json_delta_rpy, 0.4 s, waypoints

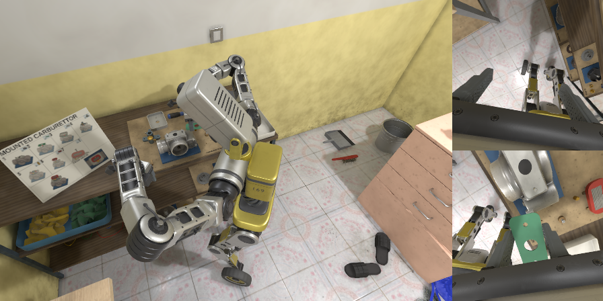R 344 -223 206, 0 1 -100, 42 -91 0, 48. L 336 225 277, 0 0 -100, 0 -100 0, 110. Base. Camera -100 573 1057, 20 -61 -76, -96 -29 -1

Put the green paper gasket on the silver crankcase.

{"right": {"position": {"x": -1.0, "y": -0.7, "z": 0.1}, "rotation": {"roll": 0.0, "pitch": -0.1, "yaw": 0.0}, "grip": 0.39}, "left": {"position": {"x": -0.2, "y": -0.1, "z": 0.0}, "rotation": {"roll": 0.1, "pitch": 0.0, "yaw": 0.0}}, "base": {"forward": 29.0, "left": 2.6, "turn_left": 10.5}}
